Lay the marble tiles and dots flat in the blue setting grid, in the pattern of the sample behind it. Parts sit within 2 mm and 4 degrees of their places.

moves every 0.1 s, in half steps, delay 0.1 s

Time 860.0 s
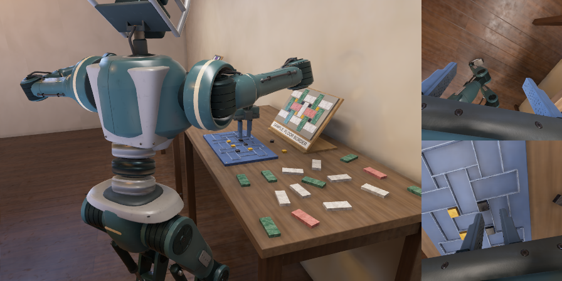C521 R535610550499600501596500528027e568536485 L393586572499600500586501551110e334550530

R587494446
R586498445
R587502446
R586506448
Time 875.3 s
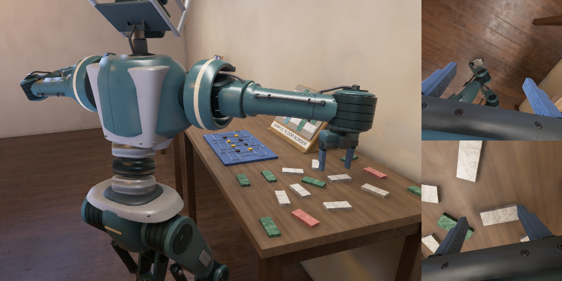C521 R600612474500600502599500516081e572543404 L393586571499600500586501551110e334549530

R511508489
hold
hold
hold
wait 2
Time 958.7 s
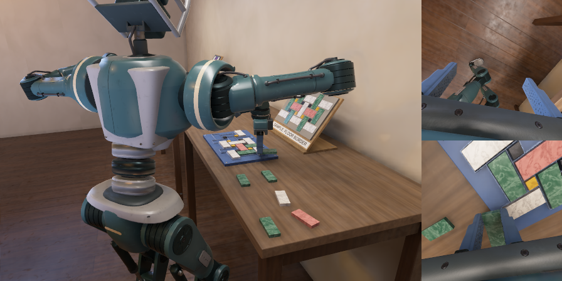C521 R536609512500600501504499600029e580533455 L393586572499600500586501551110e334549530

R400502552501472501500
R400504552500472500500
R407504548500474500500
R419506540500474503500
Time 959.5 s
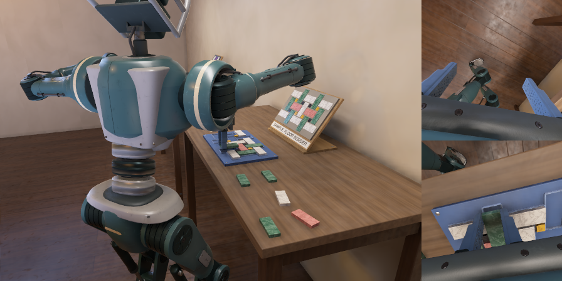C521 R507611527499600501472499596029e566534486 L393586572499600500586501551110e334549530

R500500500
hold
R500502500
R501508499500500497500
R503514500
R503516500
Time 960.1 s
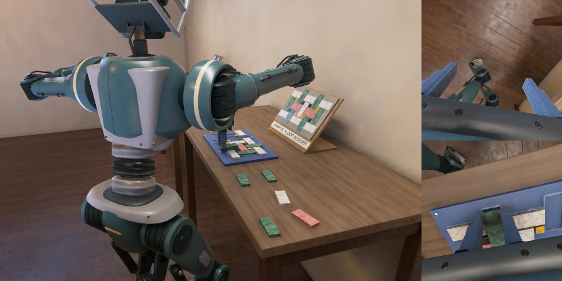C521 R507613527500600501473499596029e566535487 L393586572499600500586501551110e334549530

R500514500
R500510500
R500506500
hold
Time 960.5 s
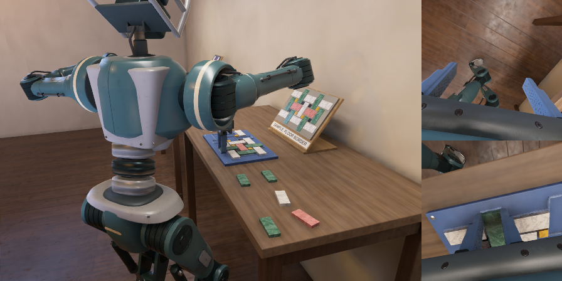C521 R507615527501600501473500596029e566536487 L393586572499600500586501551110e334549530

R500502500500500500510
R500502500500500500508
hold
hold
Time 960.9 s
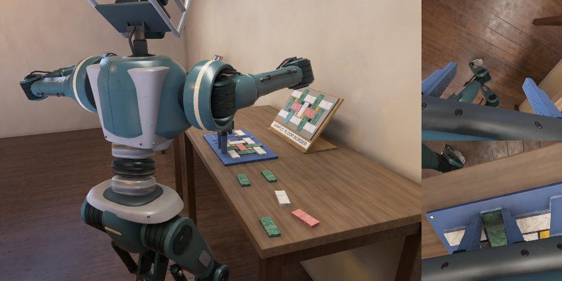C521 R507615527501600501473499596037e566536487 L393586571499600500586501551110e334549530

hold
hold
R500486500e496484501
R500470500e500476497
R500458500
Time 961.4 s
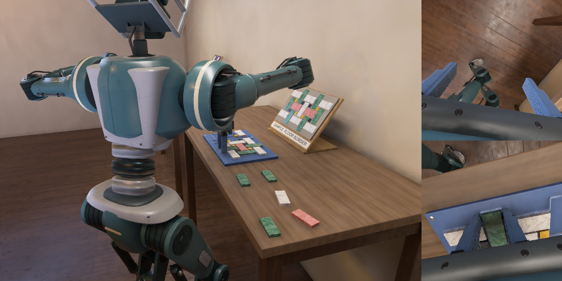C521 R507614527501600501473499596037e566534487 L394586572499600500586501551110e334549530

R500456500
R500462500
R500472500
R500482500
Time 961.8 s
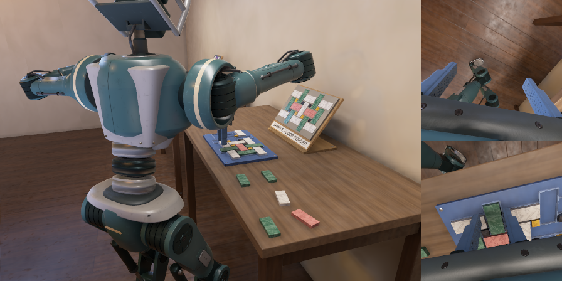C521 R507605527501600501473499596037e566530486 L393586572499600500586501551110e334548530

R500492500
hold
hold
R500500500
B500502496
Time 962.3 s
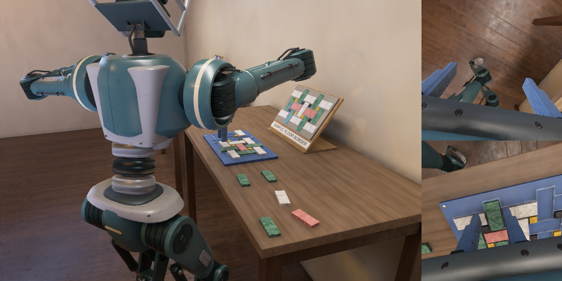C521 R507604527501600501473499596037e566529486 L393586572499600500586501551110e334548530

B502506489
B504511481
B506516475
B507520468
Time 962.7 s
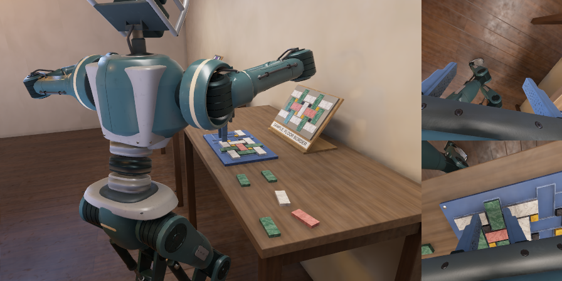C521 R508604527501600501477499597037e565529483 L396586577499600500589501546110e335548539

B509524461
B511527454
B512530449
B513533445
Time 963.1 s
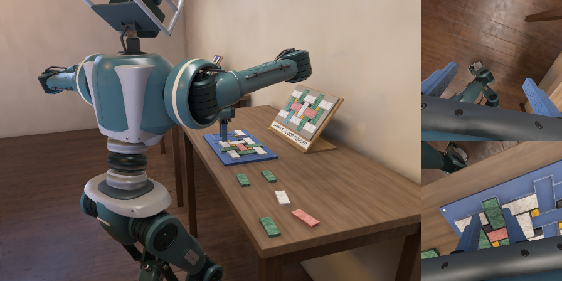C521 R509604529501600501490499599037e560529477 L405586592499600500594501535110e339548562

B514535441
B515537438
B515538437
B515538437
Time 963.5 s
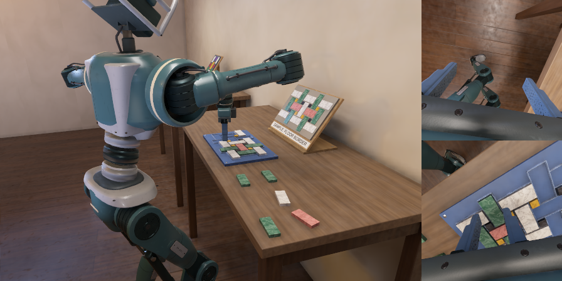C521 R510604530501600501508499600037e551529470 L419586611499600500598501517110e349548593

B516538436
B516537437
B515536439
B514534442
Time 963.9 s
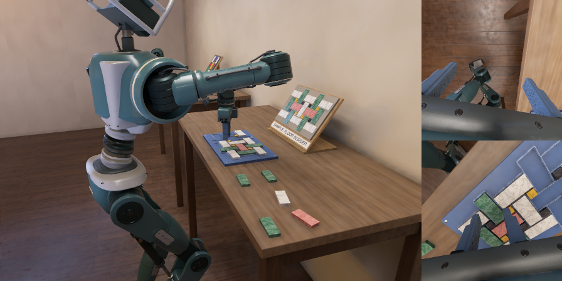C521 R512604531501600500526499597037e542529464 L438586627499600500600501499110e365548622

B513532446
B512529450
B510526456
B508523462
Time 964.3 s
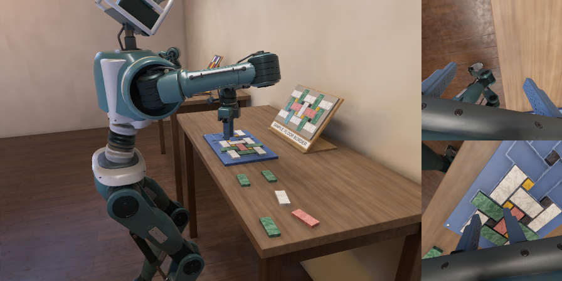C521 R514604531501600500540499592037e533529461 L455586638499600500599501484110e382548643

B507520468
B506515475
B504510483
B502506490
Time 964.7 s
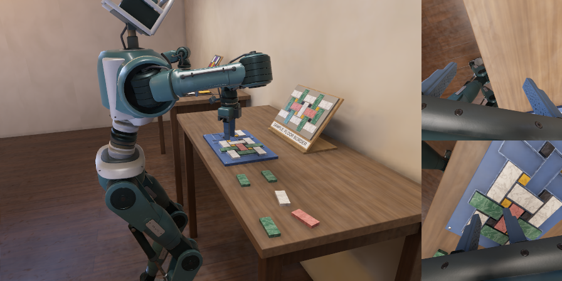C521 R515604531501600500547500588037e529529460 L464586642499600500597501476110e392548653

hold
hold
hold
hold
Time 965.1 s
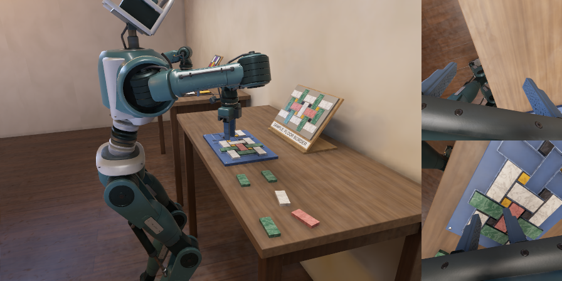C521 R515604531501600500548499588037e528529460 L465586642499600500597501476110e393548654

hold
R509502478500510500504
R518504452500520500500
R529506427500528500500
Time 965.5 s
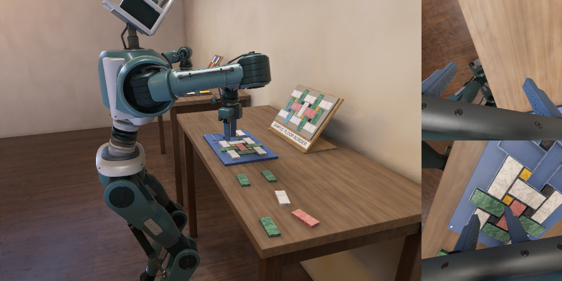C521 R517604527501600500553499585041e527530455 L465586642499600500597501476110e393548654

R537506411500530500500
R540506403500530500500
R538506402500530500500e456504406
R538506402500532500500
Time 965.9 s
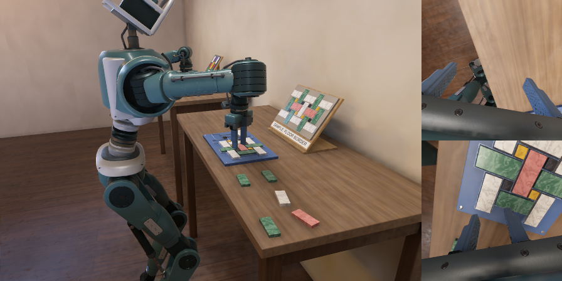C521 R524605507501600501571499571041e520531435 L465586642500600500597501476110e393548654

R538506402500532500500
R538508402499532499500
R538508402499530499500
R538506402499530501500
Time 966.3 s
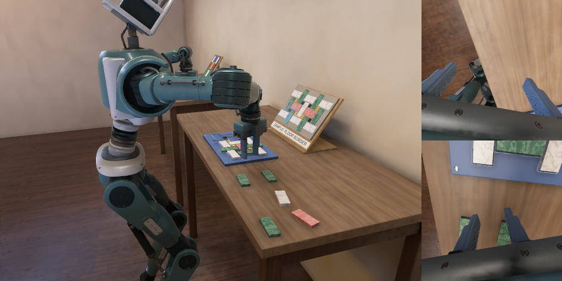C521 R533607487501600501585498553041e508534418 L465586642500600500597501476110e393548654

R538506402500532500500
R537506403500532500500
R537508403500530500500
R537510403500530500500
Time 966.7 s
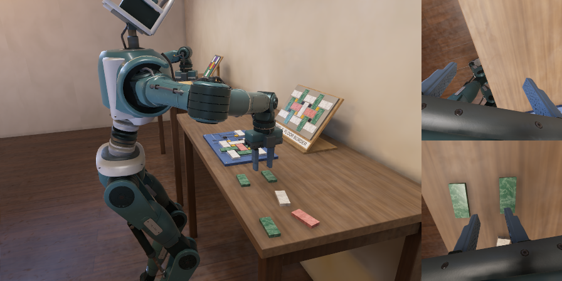C521 R541608467501600502595499532041e495538407 L465586642500600500597501476110e393548654

R538514404500532500500
R534516411500532500500
R530516424499530499500
R521516447497524500500
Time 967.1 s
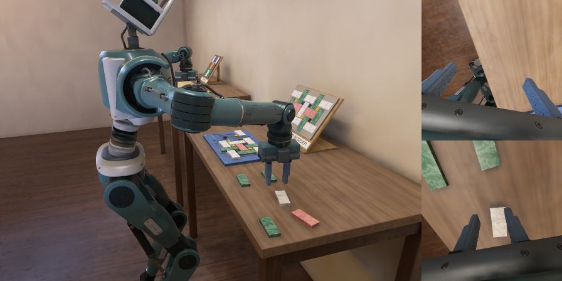C521 R548611448501600502599498510041e488541403 L465586642499600500597501476110e393548654

R512514469499516501500
R506508489500508500500
hold
R500500500
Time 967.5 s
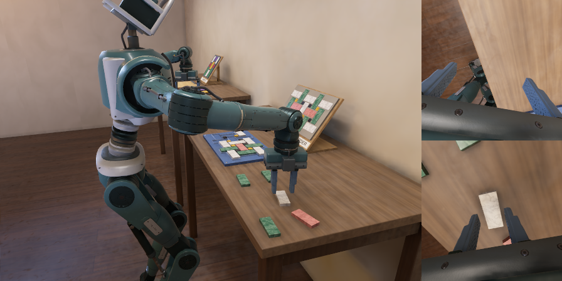C521 R550613444501600502600499502041e488541403 L465586642499600500597501476110e393548654

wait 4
R501500501
hold
hold
hold
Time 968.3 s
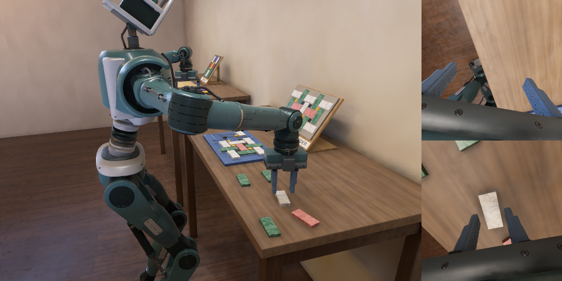C521 R550613444501600502600499502041e488541403 L465586642499600500597501476110e393548654

R500508500
R500518500
R500522500
R500518500e506494503 Le499500501
R500512500
